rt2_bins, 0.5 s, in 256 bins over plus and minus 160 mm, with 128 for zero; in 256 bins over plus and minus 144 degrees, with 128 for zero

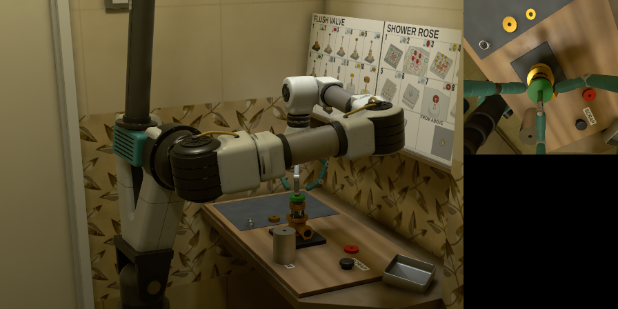R 483 58 127, 0 0 -100, 36 -93 0, 47, tips 0 -30 167, 26 15 167, -26 15 168. Camera -503 -1278 727, 49 83 -27, 86 -51 -2

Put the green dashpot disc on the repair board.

0 128 128 119 128 128 128 186 128 128 128 128 128 128 128 128 128
